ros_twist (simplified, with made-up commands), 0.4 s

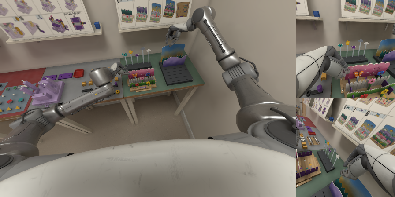R 767 -220 227, 0 30 -96, 75 64 20, 3, tips 16 37 135, 17 65 135, 7 47 80, -11 43 71. L 628 79 124, 23 -58 -78, -97 -21 -13, 0, tips 18 -46 133, 18 -57 135, 7 -48 68, -11 -47 60. Base. Camera 123 -8 620, 50 -5 -86, -11 -99 0

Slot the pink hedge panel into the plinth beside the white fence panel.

right_twist: {linear: {x: 0.000, y: 0.000, z: 0.000}, angular: {x: 0.00, y: 0.00, z: 0.00}}
right_gripper: {position: 0.003}
right_thumb: {thumb_x: 0.000, thumb_y: 0.000, thumb_z: 0.000}
right_index: {index_x: 0.000, index_y: 0.000, index_z: 0.000}
right_middle: {middle_x: 0.000, middle_y: 0.000, middle_z: 0.000}
right_ring: {ring_x: 0.000, ring_y: 0.000, ring_z: 0.000}
left_twist: {linear: {x: -0.001, y: 0.003, z: -0.050}, angular: {x: -0.02, y: -0.01, z: 0.00}}
left_gripper: {position: 0.000}
left_thumb: {thumb_x: 0.000, thumb_y: 0.000, thumb_z: 0.000}
left_index: {index_x: 0.000, index_y: 0.000, index_z: 0.000}
left_middle: {middle_x: 0.000, middle_y: 0.000, middle_z: 0.000}
left_ring: {ring_x: 0.000, ring_y: 0.000, ring_z: 0.000}
cmd_vel: {linear: {x: 0.000, y: 0.000}, angular: {z: 0.000}}
